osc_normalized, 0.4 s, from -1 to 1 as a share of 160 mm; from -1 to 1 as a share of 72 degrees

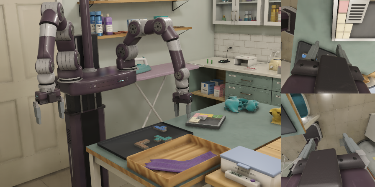R 323 -433 196, 0 0 -100, 0 -100 0, 94. L 422 271 65, 1 1 -100, 96 28 2, 59. Base. Camera 1657 -1014 656, -75 61 -25, 64 77 -4

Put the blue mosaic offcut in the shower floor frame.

[-0.002, -0.005, -0.002, 0.000, 0.000, 0.000, -1.00, -0.195, -0.473, -0.035, 0.002, 0.000, -0.165, -0.25, 0.000, 0.000, 0.000]
